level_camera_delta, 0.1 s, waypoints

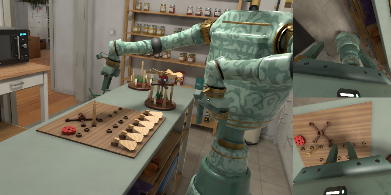R -175 346 1188, -23 97 7, 25 -1 97, 29. L 255 344 796, 1 100 0, -40 0 92, 110. Base. Camera 504, 3 30 95, 100 -10 0

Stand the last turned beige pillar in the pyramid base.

R490486447499485499500 L500500500500500501500 B500500500
